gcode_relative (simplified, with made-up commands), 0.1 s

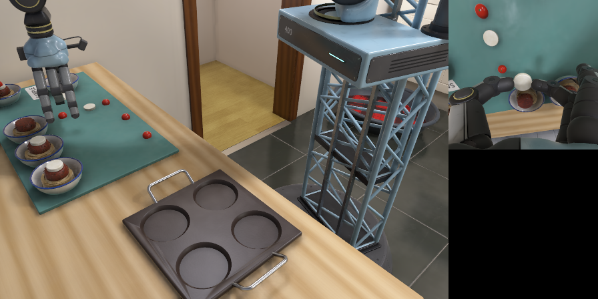R 774 -246 85, 0 1 -100, 0 100 1, 30, tips 0 -28 157, 30 105 171, 0 25 160, -30 105 171. Base. Camera 694 754 552, -31 -75 -59, -92 39 -1

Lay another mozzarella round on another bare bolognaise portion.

G91 G1 X14.1 Y1.7 Z2.0 A-0.3 B-0.1 C-5.7 S15.2
